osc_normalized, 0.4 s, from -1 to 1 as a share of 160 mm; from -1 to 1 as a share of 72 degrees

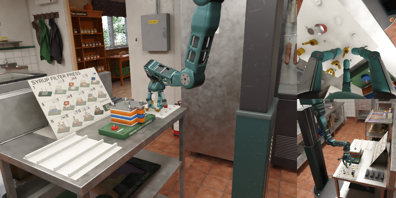R 424 -165 37, 0 -1 -100, -24 97 -1, 32, tips 0 -24 152, 21 12 152, -21 12 152. Base. Camera -231 902 435, 53 -80 -27, -84 -54 -4

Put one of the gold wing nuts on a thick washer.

[0.003, 0.000, -0.101, 0.000, 0.000, 0.000, 0.57, 0.000, 0.000, 0.000, 0.000, 0.000, 0.000, 0.000, 0.000, 0.000, 0.000, 0.000, 0.000]
